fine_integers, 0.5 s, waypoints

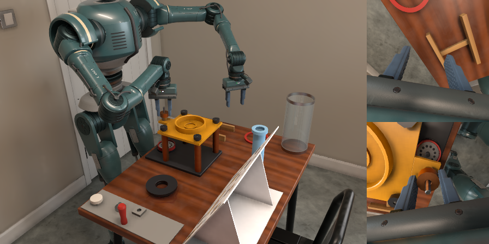R 281 -12 188, 0 0 -100, -88 -48 0, 35. L 469 279 152, 0 1 -100, -66 -75 -1, 58. Base. Camera 1029 -1023 818, -48 74 -47, 85 53 -4
28070,-1199,18781,27027,-16005,-27,3523,46897,27922,15209,-29311,11119,6,5830,0,0,0

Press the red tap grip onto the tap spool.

28351,-1019,19437,27127,-16058,16,4793,46924,27934,15183,-29319,11121,12,5831,-3,0,0
